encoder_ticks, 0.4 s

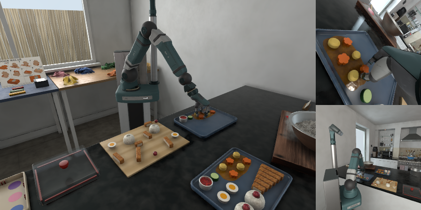R joints -52 26 116 1 -4, 382 436 27, 4 -3 -100, 56 83 0, 14, tips 14 26 125, 15 66 126, 6 43 68. Torso joints 640. Base. Camera 1297 139 523, -91 4 -42, 5 100 -1
1454,2343,3367,2062,1998,14,14,26,125,15,66,126,6,43,68,640,0,0,2048

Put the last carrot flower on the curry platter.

1454,2343,3368,2062,1998,21,14,21,125,15,71,126,6,43,68,640,0,0,2048
